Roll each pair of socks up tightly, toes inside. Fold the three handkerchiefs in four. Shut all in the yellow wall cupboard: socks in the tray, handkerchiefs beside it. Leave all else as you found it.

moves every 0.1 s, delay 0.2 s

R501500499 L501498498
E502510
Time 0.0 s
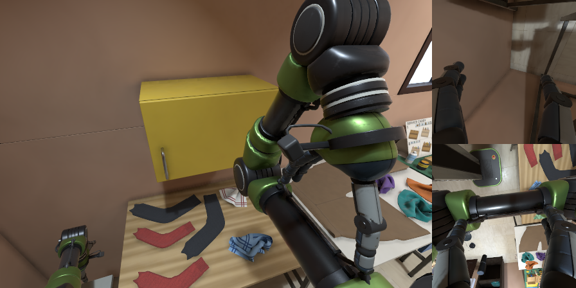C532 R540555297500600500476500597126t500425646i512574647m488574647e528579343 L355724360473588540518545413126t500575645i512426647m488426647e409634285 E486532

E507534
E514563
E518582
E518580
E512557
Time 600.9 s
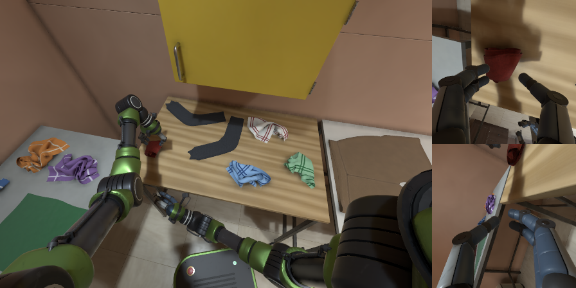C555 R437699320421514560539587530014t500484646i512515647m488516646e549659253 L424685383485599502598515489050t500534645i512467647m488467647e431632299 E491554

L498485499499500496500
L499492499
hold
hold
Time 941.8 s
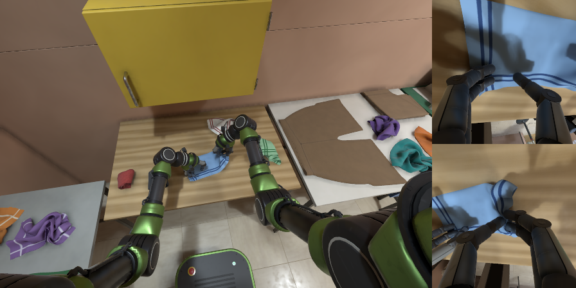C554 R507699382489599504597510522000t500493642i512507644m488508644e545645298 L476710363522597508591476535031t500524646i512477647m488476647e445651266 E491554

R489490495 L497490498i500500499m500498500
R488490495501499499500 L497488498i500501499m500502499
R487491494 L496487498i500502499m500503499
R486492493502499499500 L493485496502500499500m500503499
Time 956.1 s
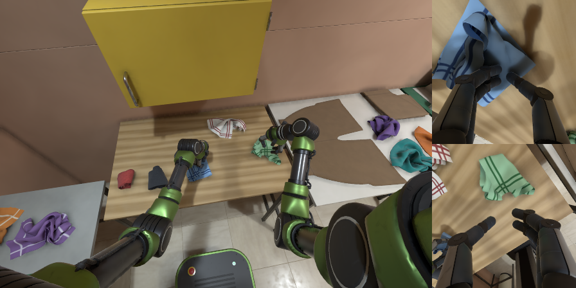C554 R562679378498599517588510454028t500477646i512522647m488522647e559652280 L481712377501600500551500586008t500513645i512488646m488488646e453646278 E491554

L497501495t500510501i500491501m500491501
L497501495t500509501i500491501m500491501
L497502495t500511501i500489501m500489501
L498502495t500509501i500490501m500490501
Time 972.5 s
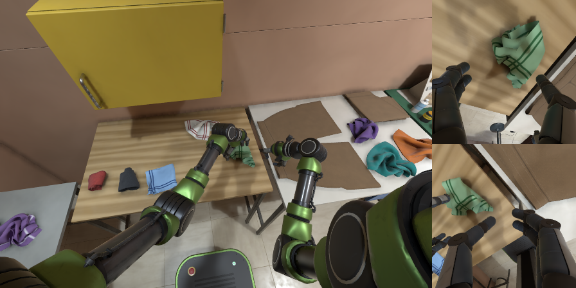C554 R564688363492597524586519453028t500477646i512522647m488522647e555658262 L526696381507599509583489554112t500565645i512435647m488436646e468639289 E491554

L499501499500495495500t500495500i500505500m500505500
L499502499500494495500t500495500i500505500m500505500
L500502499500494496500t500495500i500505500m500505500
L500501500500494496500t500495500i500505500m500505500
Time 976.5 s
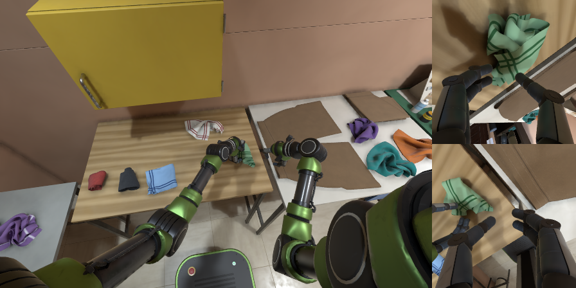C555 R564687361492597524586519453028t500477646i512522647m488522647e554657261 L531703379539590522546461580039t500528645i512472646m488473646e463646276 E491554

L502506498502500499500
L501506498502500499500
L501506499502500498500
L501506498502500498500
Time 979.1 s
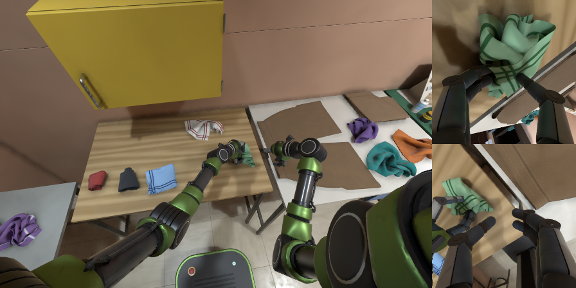C555 R564687361492597524586519453028t500477646i512522647m488522647e554657261 L533711383542587526544456578039t500529645i512472646m488473646e464643281 E491554

hold
hold
hold
hold
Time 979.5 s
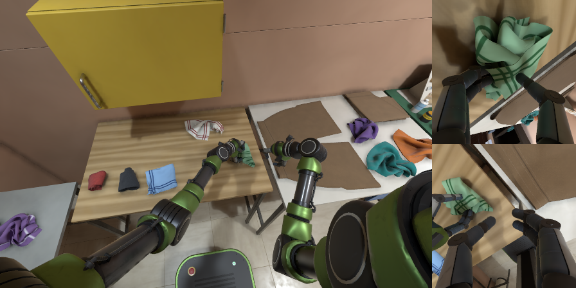C555 R564687361492597524586519453028t500477646i512522647m488522647e554657260 L533711384542587526544456578039t500529645i512472646m488473646e465642282 E491554

hold
L500498499t500498500i500502500m500501500
L499497499t500494498i500505499m500504499
L499496499t500490497i500508498m500508498
L499496499t500489497i500508498m500508498
L499496499i500507499m500507499
L499496499t500494499i500505499m500505499
L499496499t500496500i500504500m500505500
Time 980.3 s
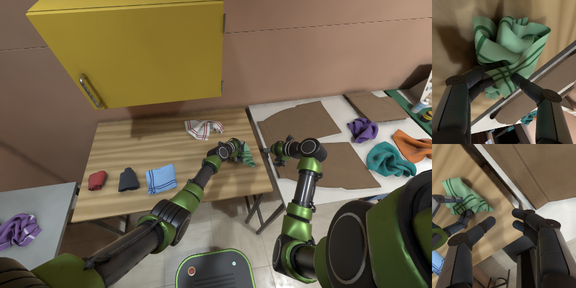C555 R564687361492597524586519453028t500477646i512522647m488522647e554657261 L533710384542587526544456578022t500519643i512480645m488480645e465642282 E491554

L499496499t500496500i500504500m500504500
L498496498t500497500i500504500m500504500
Lt500496500i500504500m500504500
Li500504500m500504500
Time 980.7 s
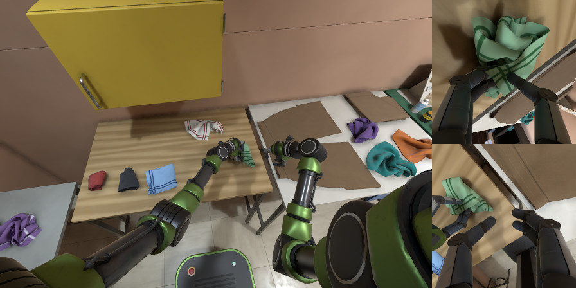C555 R564687361492597524586519453028t500477646i512522647m488522647e554657261 L532709384542587526544456578011t500513642i512485645m488485644e465643282 E491554

L498498498t500497499i500504499
L498498498t500496499i500504499m500504499
L497498498i500504499
L498498498
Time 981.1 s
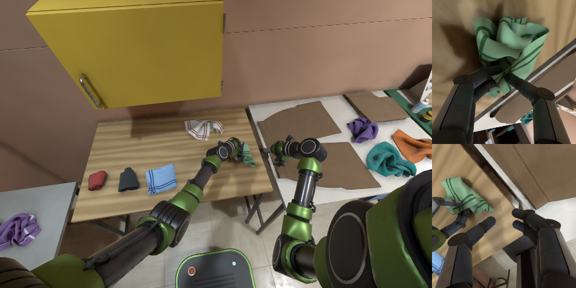C555 R564687361492597524586519453028t500477646i512522647m488522647e554657261 L532709384542587526544456578004t500510642i512489644m488489644e464643281 E491554

L498498498t500498500m500502500
L498498498i500502500m500502500
L498498498t500498500m500502500
L498498498i500502500m500502500
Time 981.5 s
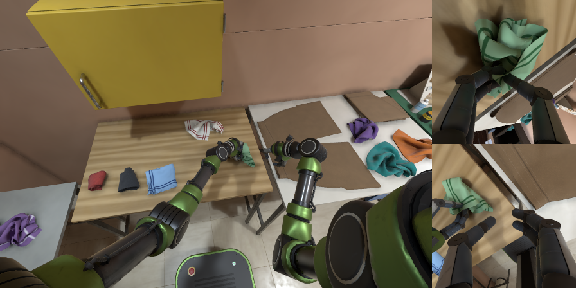C555 R564687361492597524586519453028t500477646i512522647m488522647e554657261 L532709384542587526544456578000t500507641i512492644m488492644e464643281 E491554

Lt500498500m500502500
Li500502500m500503500
Lt500497500
Lt500497499i500503499m500503499
Lm500504499
Lt500496499i500504499
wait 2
Lt500495498i500504499m500505498
hold
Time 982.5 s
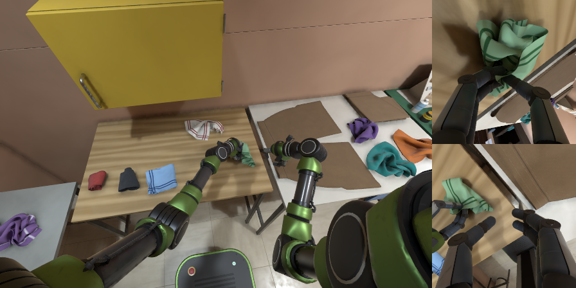C555 R564687361492597524586519453028t500477646i512522647m488522647e554657261 L531708384542587526544456578000t500505643i512494645m488493645e464644280 E491554

Li500505498
L497495498500501501500
L494489498500503503500
L491484497499505505500
L489481496498506505500
L488480496498507506500
L487480497498507506500
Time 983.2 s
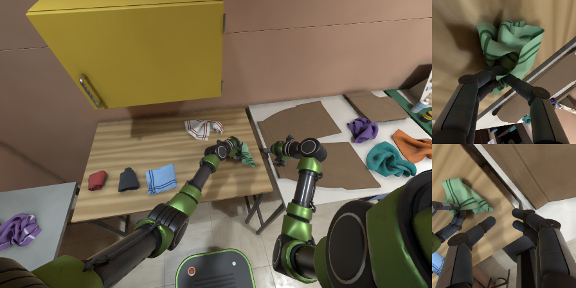C555 R564687361492597524586519453028t500477646i512522647m488522647e554657260 L530706383540588525548457577000t500505643i512494645m488494645e463644280 E491554

L488480497498506506500
L489482497498506505500
L492487498
L496492498
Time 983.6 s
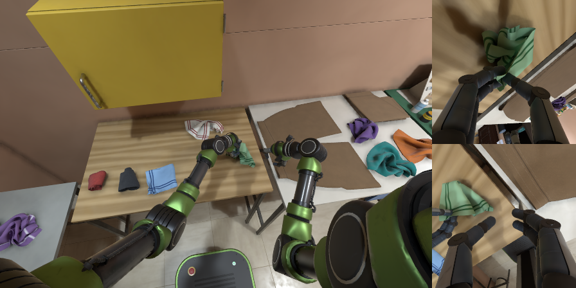C555 R564687361492597524586519453028t500477646i512522647m488522647e554657261 L526700382536591520556462574000t500505643i512494645m488494645e461645280 E491554

L498496499
hold
hold
hold
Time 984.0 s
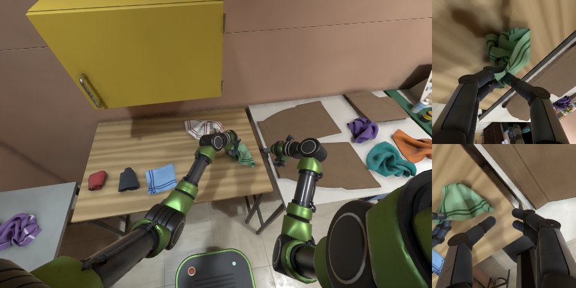C555 R564687361492597524586519453028t500477646i512522647m488522647e554657261 L524697382534592517560465572000t500505643i512494645m488494645e461645280 E491554

R496500499 L494496497500501502500
R494500499499500500500 L489492495500501504500
R491500499498500499500 L484488493500501505500
R490500499 L481486492500501506500
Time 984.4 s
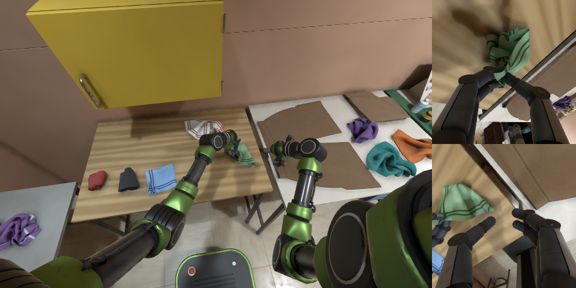C555 R564687361492597524586519453028t500477646i512522647m488522647e554657260 L523696382533593517560465572000t500505643i512494645m488494645e461645280 E491554

R489500499498500499500 L479486491499501507500
R488500499499500499500 L478486490499502507500
R488501500498500499500 L477487490499502508500
R487501500 L476489489499502508500
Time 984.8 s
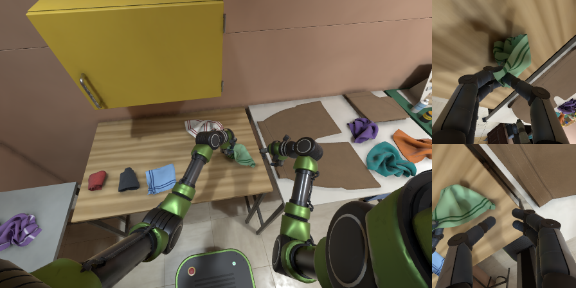C555 R561687361493597522586517453028t500477646i512522647m488522647e554657261 L517692379527595517564470571000t500505643i512494645m488494645e459646278 E491554

R487501500498500498500 L475492488499502508500
R486501500498500498500 L474494487499501508500
R486501500 L474496486500501506500
R486501500498500499500 L473498485501500505500
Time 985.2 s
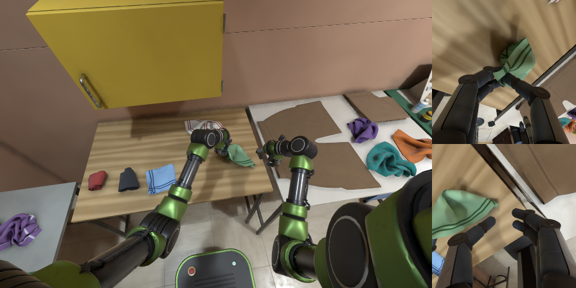C555 R557688361495598520587514452028t500477646i512522647m488522647e554657261 L509689376519597515568476570000t500505643i512494645m488494645e457648275 E491554

R486501500 L473500484
R486501501498501499500 L474501483501500502500
R486502501 L474502483501500502500
R486502501499500499500 L475503483501500502500
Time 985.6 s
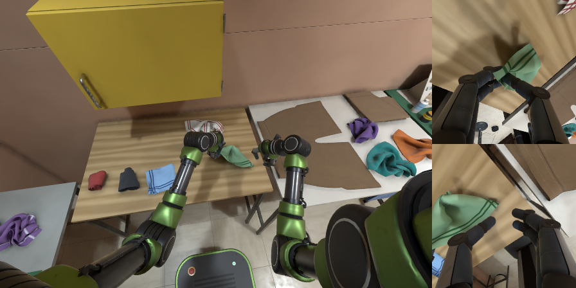C555 R553689362496598518587512452028t500477646i512522647m488522647e553657261 L501688372514598516569479569000t500505643i512494645m488494645e454651270 E491554

R487502501499500499500 L476504483501500502500
R488502501499500499500 L477505483501500502500
R489501501499500499500 L478506483501500502500
R489501501499500499500 L480507484
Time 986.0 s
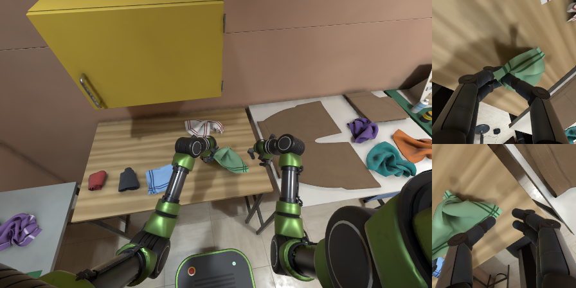C555 R548690362498599516587510451028t500477646i512522647m488522647e553657262 L492690366512598517569480569000t500505643i512494645m488494645e450653263 E491554

R490501500499500499500 L481508486501500502500
R491501500499500499500 L484508487
L489505491
R497500500
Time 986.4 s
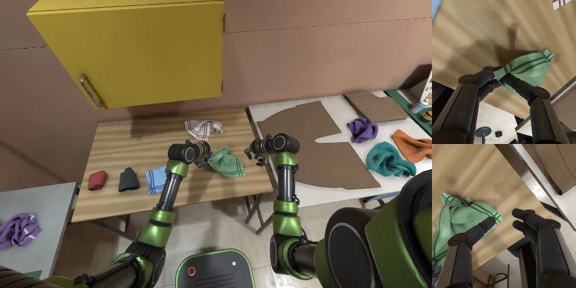C555 R545690363499599515587508451028t500477646i512522647m488522647e553657263 L486692362510598518570480569000t500505643i512494645m488494645e448655257 E491554

L498500498
hold
hold
hold
hold
